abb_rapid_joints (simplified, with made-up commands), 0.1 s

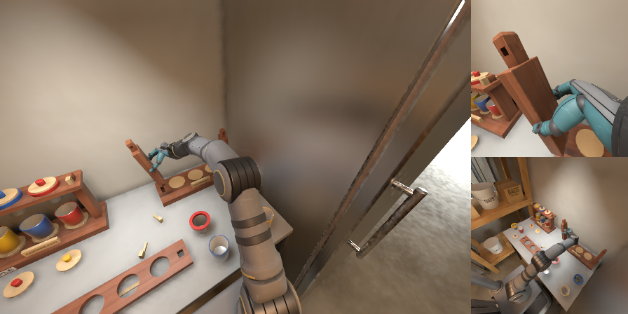R joints 16 39 14 74 60 43 -25, 652 103 237, -1 79 -61, 100 0 -2, 55, tips 12 9 105, 19 77 107, 5 75 105. Torso joints 587. Base. Camera 13 112 711, 66 -42 -62, -54 -84 0
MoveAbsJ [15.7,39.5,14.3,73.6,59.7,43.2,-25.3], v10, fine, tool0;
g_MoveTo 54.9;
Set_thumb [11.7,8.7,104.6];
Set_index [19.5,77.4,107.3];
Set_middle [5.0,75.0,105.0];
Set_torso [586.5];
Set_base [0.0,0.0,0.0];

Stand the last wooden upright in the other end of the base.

MoveAbsJ [17.2,59.6,16.2,53.3,63.2,48.7,-27.0], v1000, fine, tool0;
g_MoveTo 39.8;
Set_thumb [14.8,42.4,96.2];
Set_index [19.3,68.9,108.3];
Set_middle [4.6,54.9,101.1];
Set_base [0.0,0.1,0.0];
